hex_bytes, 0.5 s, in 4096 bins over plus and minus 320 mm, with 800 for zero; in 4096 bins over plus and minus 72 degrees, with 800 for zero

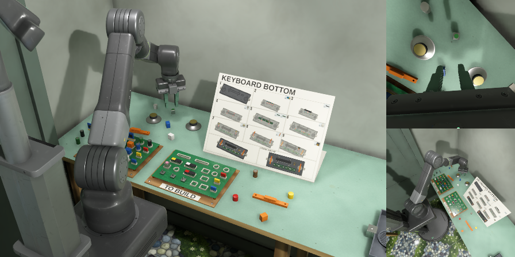R -110 954 1551, -2 100 6, 96 0 28, 29. Base. Camera 1039, -1 57 82, 100 2 0

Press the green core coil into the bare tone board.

95985D8CD7F57A08D8BD5800800800
